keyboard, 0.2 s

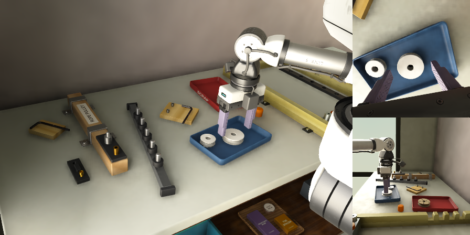R 184 462 721, 0 100 1, 87 -1 49, 76. Camera 505, 3 52 85, 100 -6 0

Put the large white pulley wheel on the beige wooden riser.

> a1 f10 s1 x6
